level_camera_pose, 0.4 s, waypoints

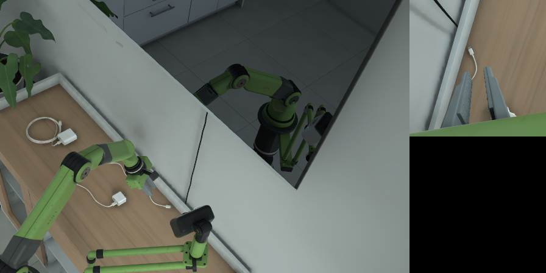R 51 1524 977, 46 88 -7, -28 7 -96, 22. Camera 1637, 12 77 63, 99 -16 0
R513881494546588493472507404022

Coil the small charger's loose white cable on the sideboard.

R524900497553585493487500401022
